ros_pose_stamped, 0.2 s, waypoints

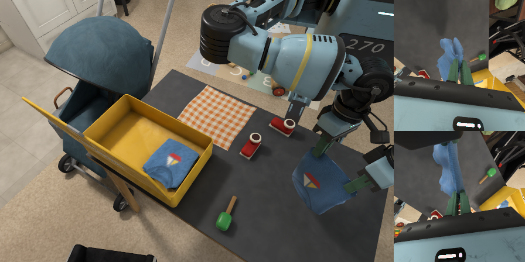R 423 -131 269, 23 -7 -97, 71 -67 22, 6. L 500 -58 272, 6 -24 -97, 68 -70 22, 7. Base. Camera 807 -341 806, -54 -16 -82, -28 96 0
right_pose: {position: {x: 0.4225, y: -0.1307, z: 0.2690}, orientation: {x: 0.910, y: 0.397, z: 0.093, w: 0.079}}
right_gripper: {position: 0.0061}
left_pose: {position: {x: 0.5001, y: -0.0583, z: 0.2717}, orientation: {x: 0.923, y: 0.366, z: -0.015, w: 0.123}}
left_gripper: {position: 0.0073}
base: {forward: 0.0000, left: 0.0000, turn_left: 0.000}

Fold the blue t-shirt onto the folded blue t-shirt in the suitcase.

right_pose: {position: {x: 0.4374, y: -0.1524, z: 0.2787}, orientation: {x: 0.858, y: 0.494, z: 0.112, w: 0.090}}
right_gripper: {position: 0.0062}
left_pose: {position: {x: 0.4979, y: -0.0658, z: 0.2810}, orientation: {x: 0.877, y: 0.459, z: 0.013, w: 0.143}}
left_gripper: {position: 0.0069}
